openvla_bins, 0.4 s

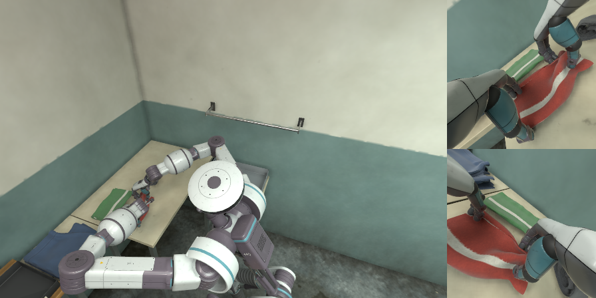R -544 329 1666, 1 81 59, -98 -12 18, 46, tips 22 26 153, 29 92 155, 6 93 155. L -565 438 1521, -9 78 62, 87 36 -33, 93, tips 21 -1 153, 30 -114 155, 6 -115 155. Base. Camera 2093, 1 -80 -59

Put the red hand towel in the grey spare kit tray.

128 122 123 128 128 128 98 128 128 128 128 128 128 128 128 128 128 128 128 128 128 128 200 128 128 128 128 128 128 128 128 128 128 128 128
